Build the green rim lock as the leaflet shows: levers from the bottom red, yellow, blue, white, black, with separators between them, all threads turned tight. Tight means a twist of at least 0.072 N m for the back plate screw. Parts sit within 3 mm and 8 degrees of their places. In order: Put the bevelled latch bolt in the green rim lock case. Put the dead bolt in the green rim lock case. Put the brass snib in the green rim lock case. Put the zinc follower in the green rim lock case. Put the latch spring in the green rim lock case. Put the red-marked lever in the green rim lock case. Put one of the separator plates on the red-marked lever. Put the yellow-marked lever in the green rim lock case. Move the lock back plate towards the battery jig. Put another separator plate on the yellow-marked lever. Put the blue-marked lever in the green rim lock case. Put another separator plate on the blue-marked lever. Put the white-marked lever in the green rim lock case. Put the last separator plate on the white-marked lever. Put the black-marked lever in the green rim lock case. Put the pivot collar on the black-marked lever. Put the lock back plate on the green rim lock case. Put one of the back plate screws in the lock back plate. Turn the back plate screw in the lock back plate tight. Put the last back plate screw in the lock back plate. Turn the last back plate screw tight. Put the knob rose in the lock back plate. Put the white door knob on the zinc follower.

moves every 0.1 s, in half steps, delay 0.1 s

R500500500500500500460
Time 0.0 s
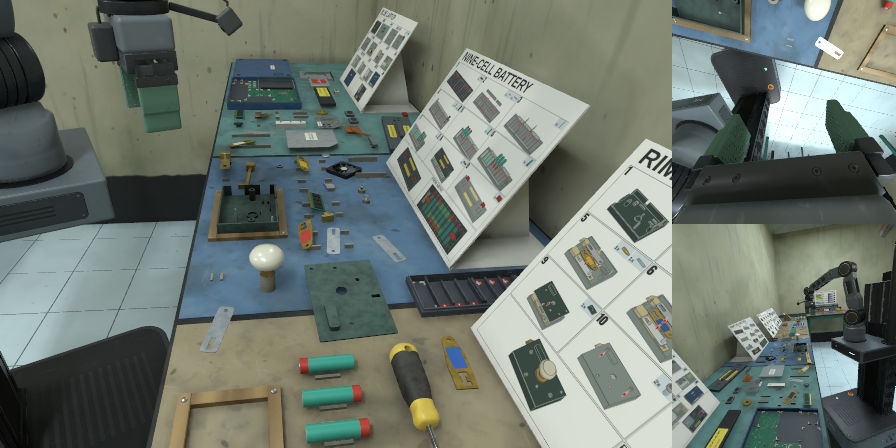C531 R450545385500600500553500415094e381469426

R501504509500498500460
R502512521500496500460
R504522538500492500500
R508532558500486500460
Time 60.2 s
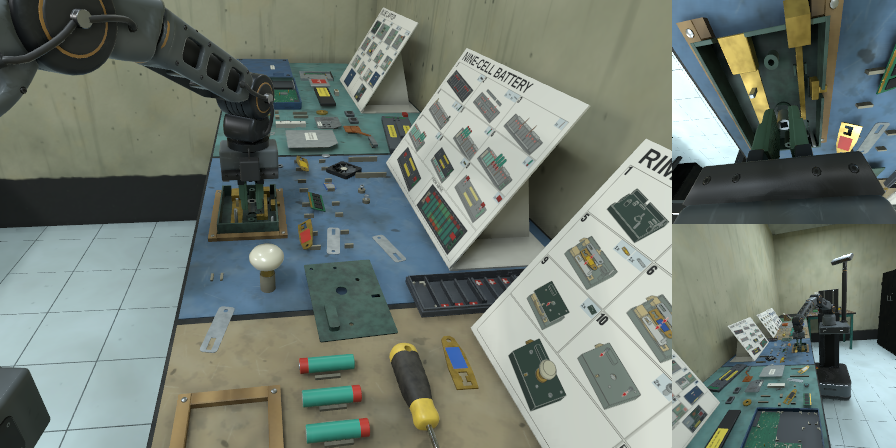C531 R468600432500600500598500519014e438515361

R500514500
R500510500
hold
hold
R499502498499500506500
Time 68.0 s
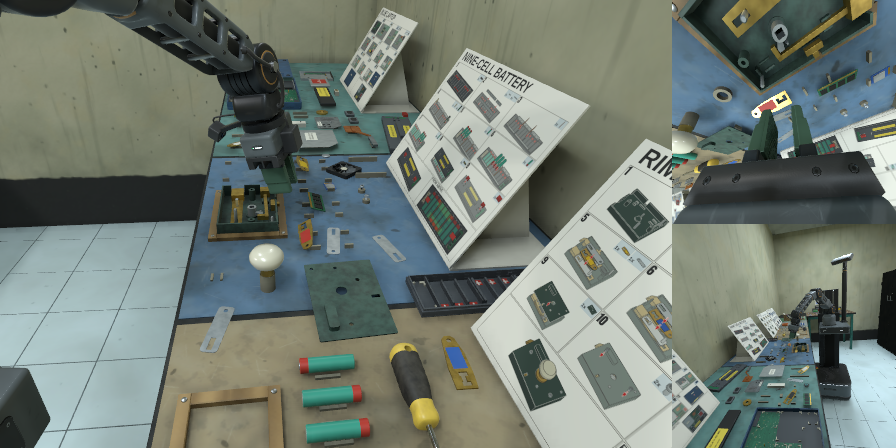C531 R485586424525597506514490598020e438502353

R524490486487456487500
R521492488492470491500
R514494493497484495500
R508496497498492497500
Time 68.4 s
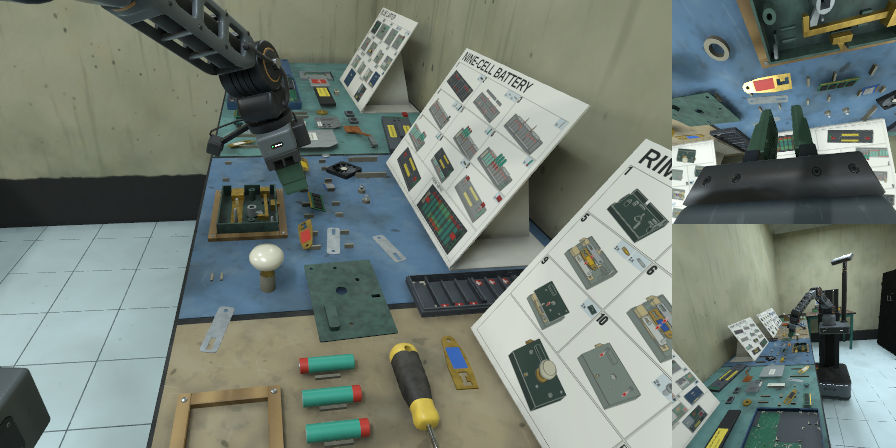C531 R490584421532594507481499598020e438499351

hold
hold
hold
B501500505
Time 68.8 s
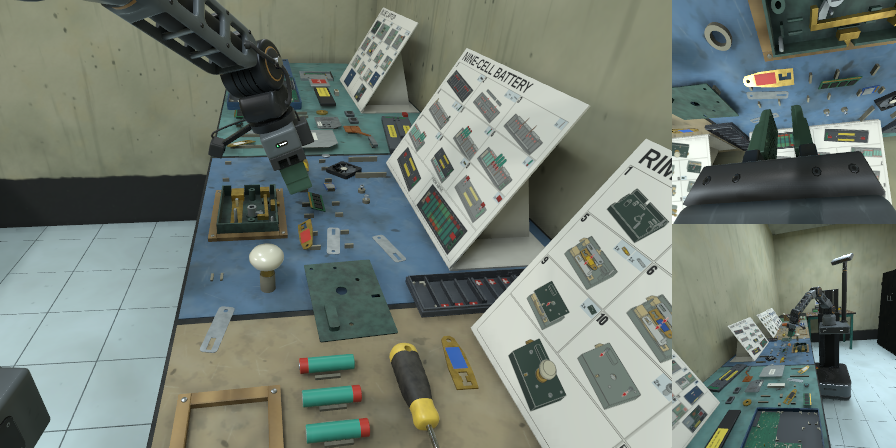C531 R491584421534594508478500598020e439499351

B504500519
R498500501 B508500538
R495500503 B510500551
B511501555
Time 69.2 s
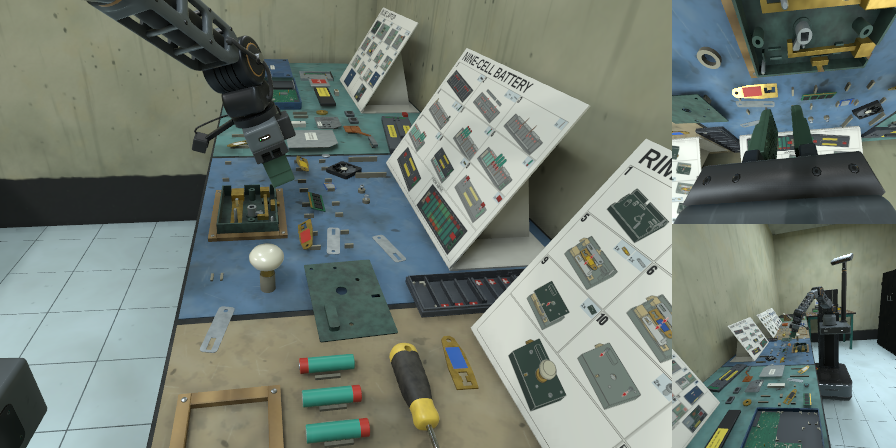C531 R480584429533594510471500596020e435499354

B510501550
B508500535
B504500514
R503500498 B504500501
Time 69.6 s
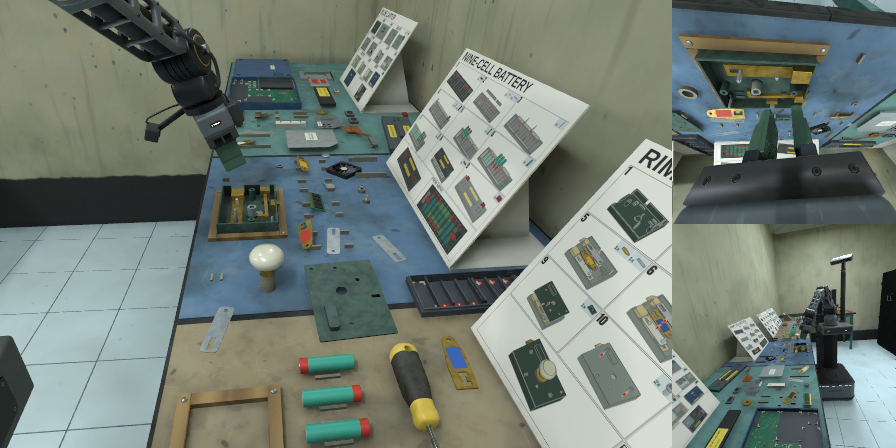C531 R459583441531594514458500591020e423499361

B510500497
B519500497
R499502503 B528500497
B535500497
